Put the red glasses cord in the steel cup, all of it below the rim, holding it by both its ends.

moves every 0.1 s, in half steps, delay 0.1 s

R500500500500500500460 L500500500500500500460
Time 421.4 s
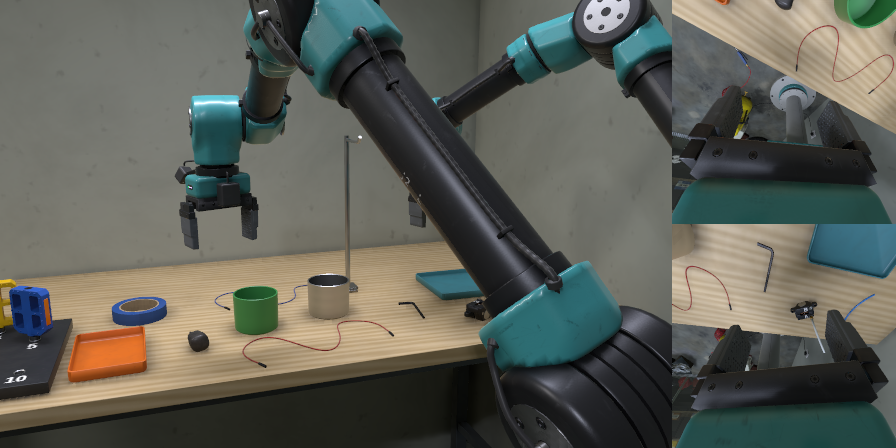C512 R552565553499600500581501558094 L452558489500600501581500558094

R495504493500502500460 L503504500500498500460
R486508482500506500460 L508510499500496500460
R471516462500512500460 L516520500500494500460
R456526443500518500460 L524532498500492500460
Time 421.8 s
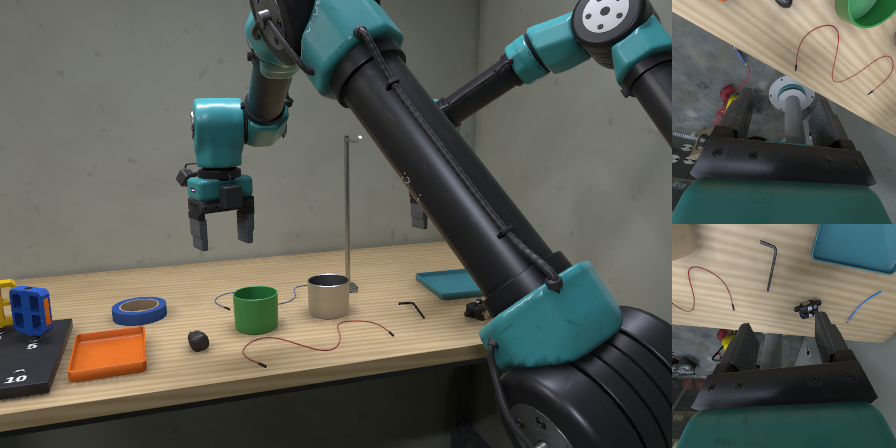C512 R549567549499600500584501554061 L454560489499600501580500561062

R445538431500522500463 L530544498500488500462
R444542428500524500500 L531550496500488500500
R445548427500524500500 L531560496498488499500
R446556430500524500500 L530568498500488500500
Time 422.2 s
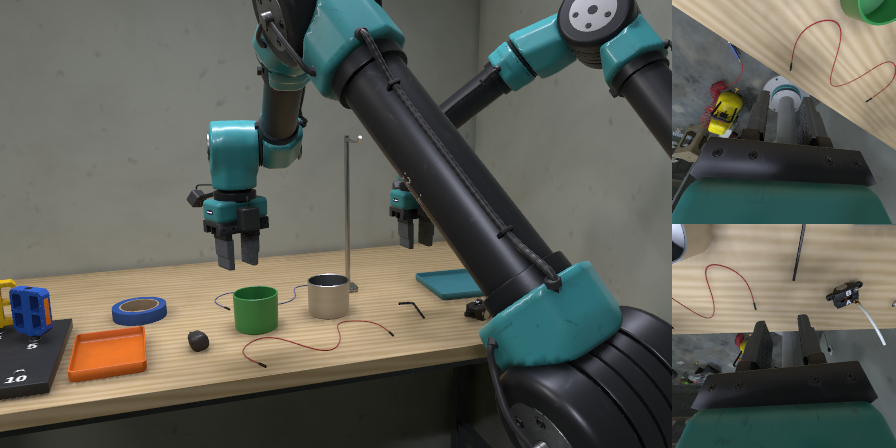C512 R538575536500600500591500541029 L460570488500600500575500567030

R449566435500522500500 L527578498500488500500
R456574443500518500500 L524586498500490500500
R466576456498514499500 L518590499500492500500
R480568474500508500500 L511582499
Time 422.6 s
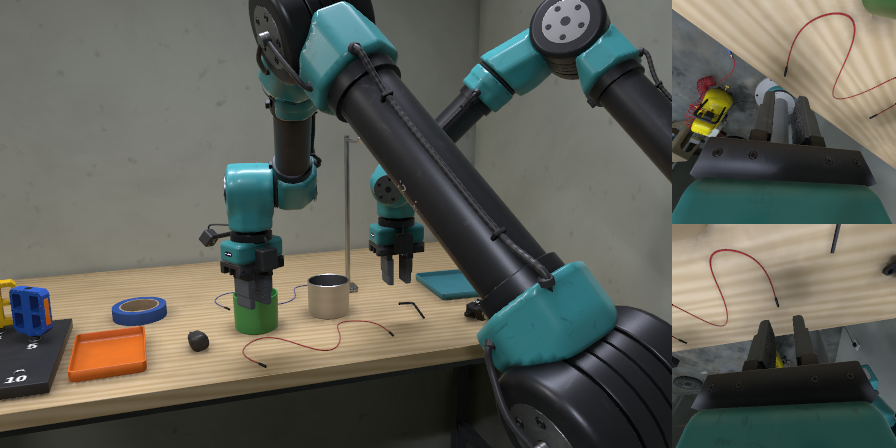C512 R527592521501600500597499525024 L466590488500600500568500573024

R488554486499504502500 L507566498
R495534493 L504542498
R498518499 L502520501
hold
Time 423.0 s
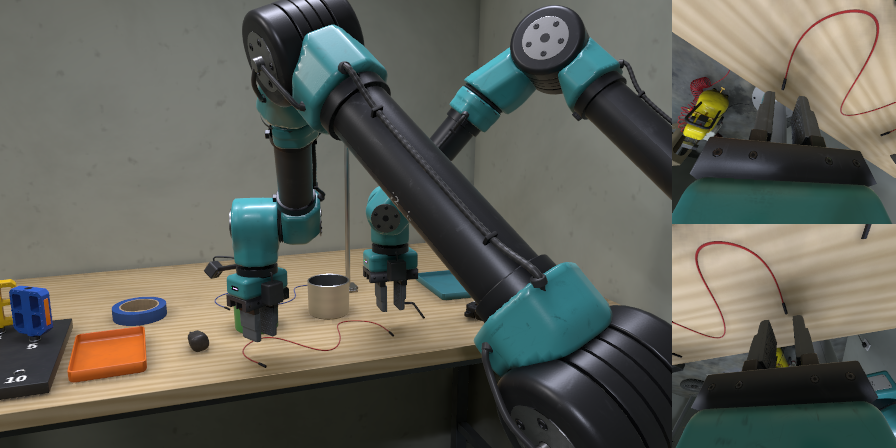C512 R525601519500600500597500523024 L467601488500600500568500573024

R502500501
L500500500500498500500
L500500500
hold
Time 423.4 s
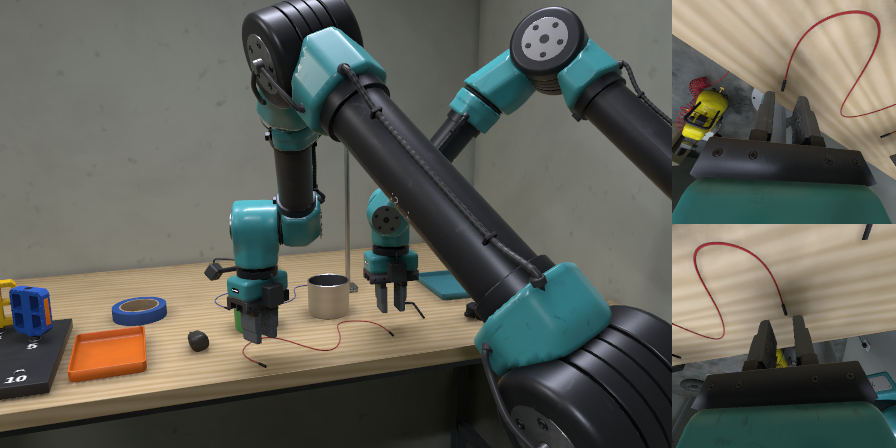C512 R526601519500600500597500523024 L467601488500600500567500574024

R500502497500496500500 L501502498
R502506494501490498500 L505506497
R503518490501486498500 L508516493
R505532487500484500500 L512532491500498500500
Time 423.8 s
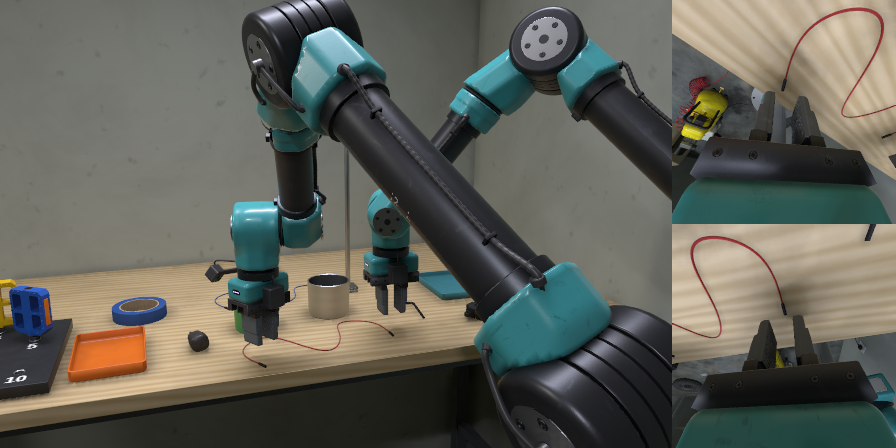C512 R526602518500600500596499529024 L468602487500600500567500574024

R504540488500486500500 L511542493
R502542494502492501500 L505542497
R501536498 L501534498
R500522500 L500522500
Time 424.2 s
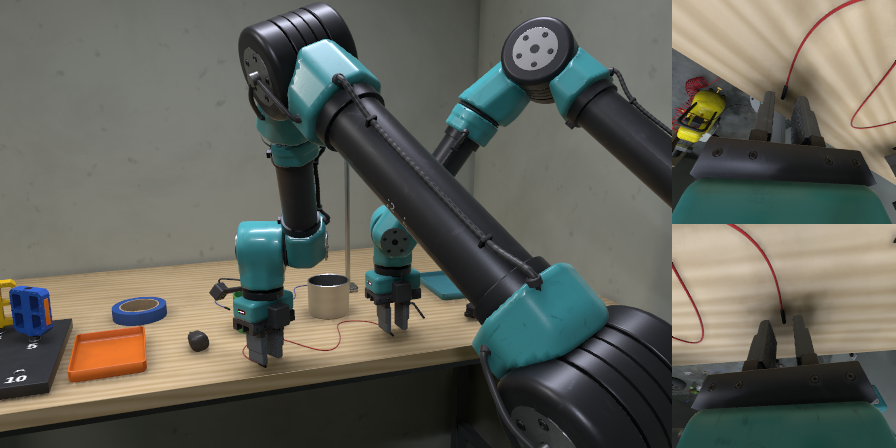C512 R527611517500600501593500536024 L469611486500600500567500574024

R500510500 L500512500
R500504500500498500500 L500508500
R500502500 L500506500
R500504500
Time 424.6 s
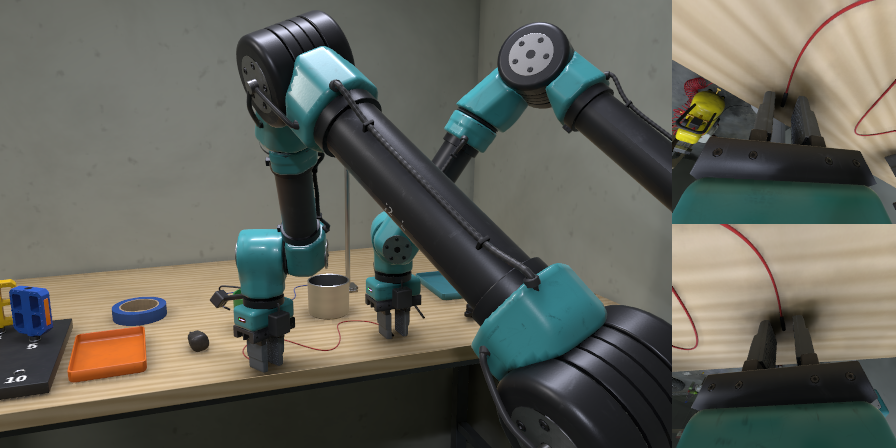C512 R527613516500600501593500536024 L469613486500600500567500574024

L500502500
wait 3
L500502500
R500502500
R500504500 L500504500
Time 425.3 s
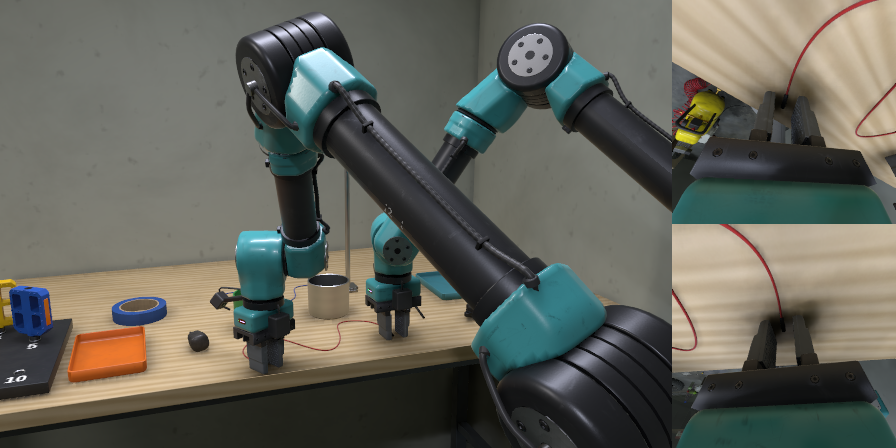C512 R527613516500600501593500536024 L469614486500600500567500574024

R500506500
hold
hold
R500502500500500500476 L500504500498500499476
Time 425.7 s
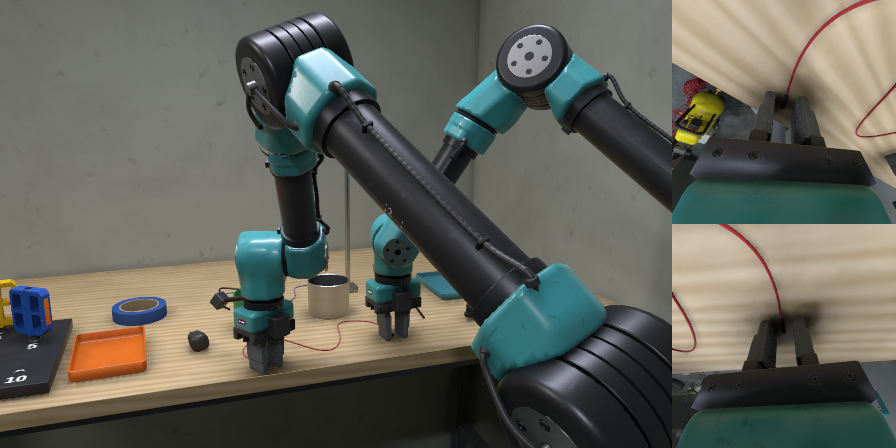C512 R527614516500600501593500536024 L469614486500600500567500574024

hold
hold
hold
hold
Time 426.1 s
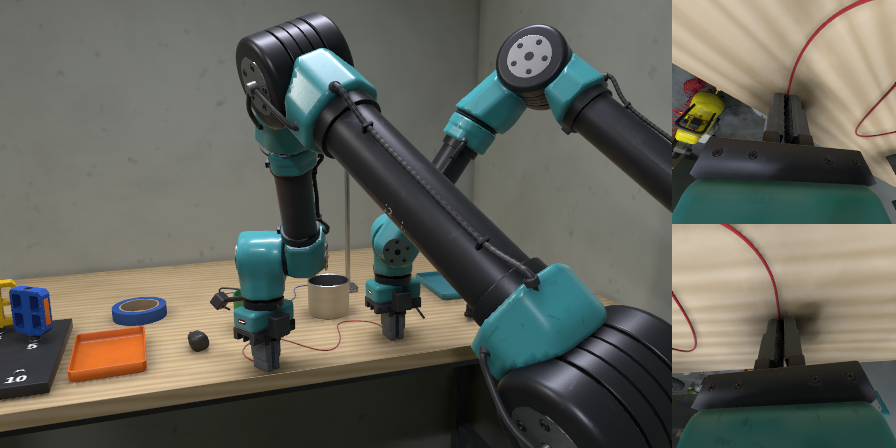C512 R526614516500600500593500536004 L469614486500600500567500574004

hold
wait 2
R500486500500500503500 L500488500502502497500
R499466502501500506500 L500468500505506497500
R496434499500498513500 L502436504511510493500
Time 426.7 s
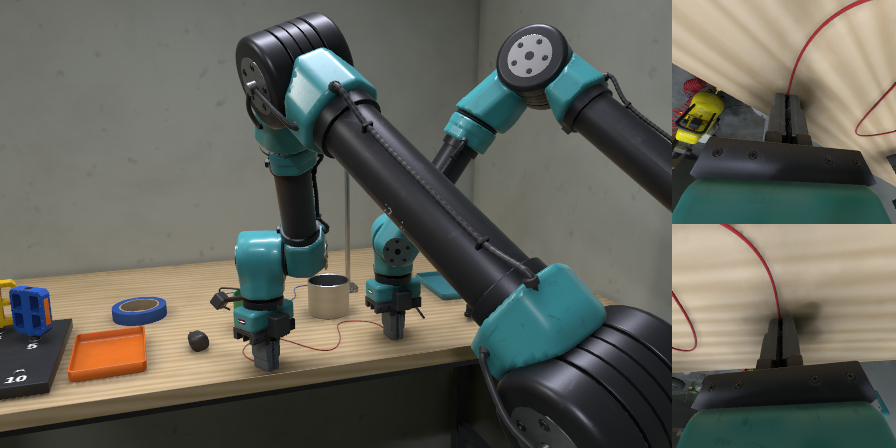C512 R526611516498600501593501536003 L469612486502600501568498573003

R492412497501498518500 L505410507514514488500
R490394497502498520500 L508394506515518487500
R488392499502496520500 L509392507515520487500
R484390498501496521500 L511388511517518488500
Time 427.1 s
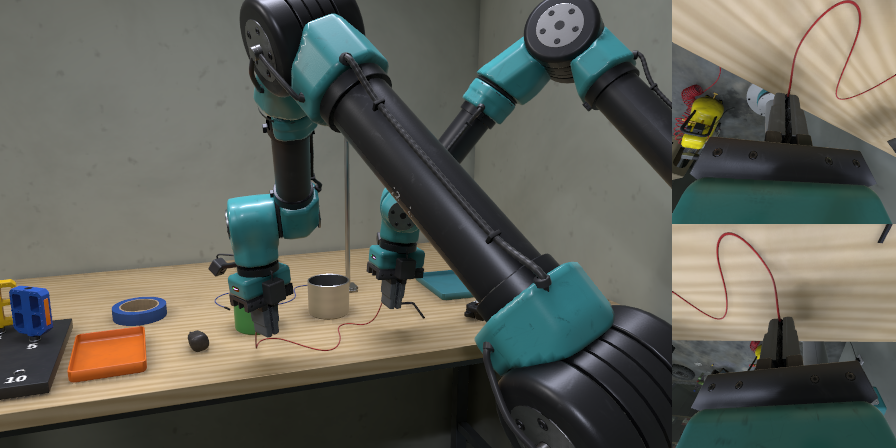C512 R525591516485599502592513538003 L471592487510599511575485564003

R482390496501498521500 L513388515520518488500
R480392497500498520500 L516392518519518489500
R477392497501496518500 L518392522519518489500
R474394500502496520500 L519392528519516489500
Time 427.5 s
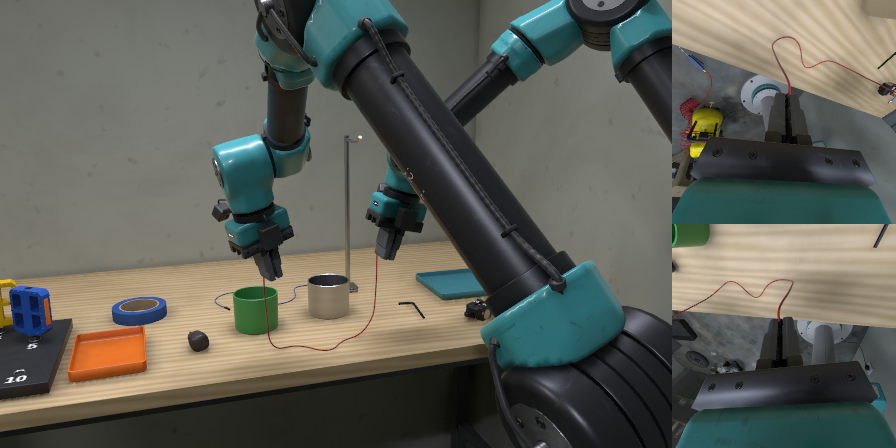C512 R521567515469595503587527540003 L474567491520595523581471550003

R470396502502498520500 L521396532517516491500
R469400507501498518500 L525400540519516492500
R467404513501498518500 L529404548519514492500
R466410521502498517500 L530410559518514494500
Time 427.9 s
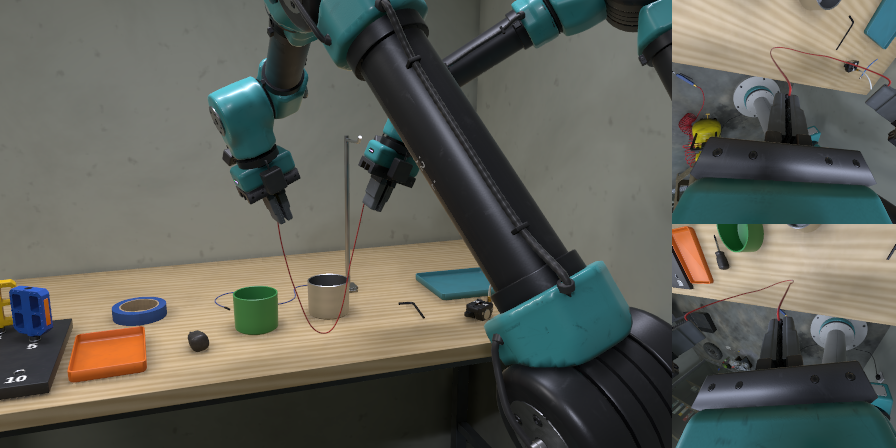C512 R514544516456590503582539543003 L479544498530590533584459535003

R467418530503498515500 L533420569517512495500
R467432543502498514500 L533434581514510495500
R468446554501498511500 L533446591512508494500
R473466563501500508500 L527464595510506497500
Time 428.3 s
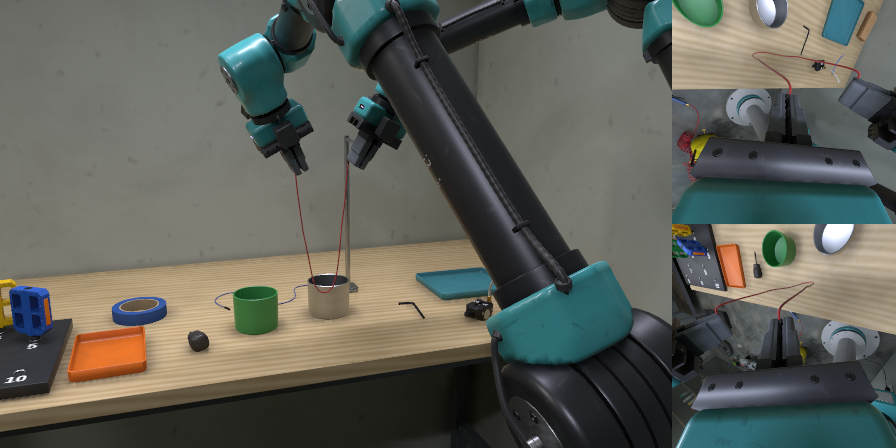C512 R507527524446584504576547545003 L487527515537584540585453522003

R478478567502500507500 L523478591507504498500
R485490565 L519492583504502498500
R490498558500500503500 L513500574
R493502548 L510504559503500500500
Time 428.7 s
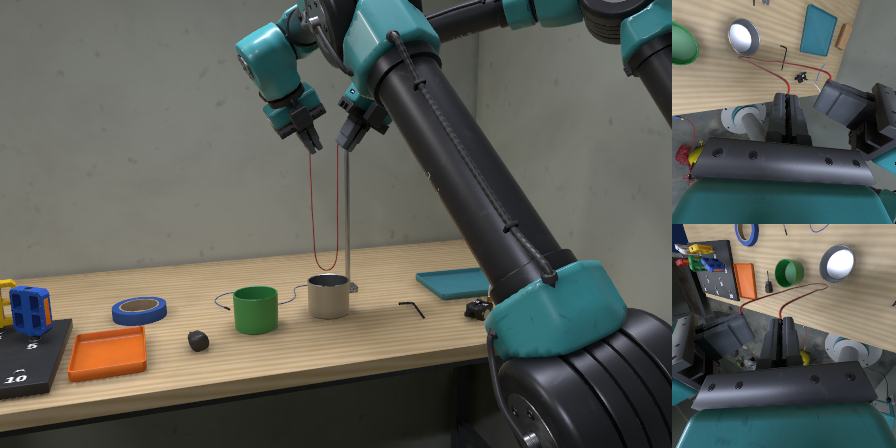C512 R503522538443582505574549545003 L492523533539582542585450518003

R496504538 L507506543
R499502524 L502502530
R501502518 L501502518
L501502508
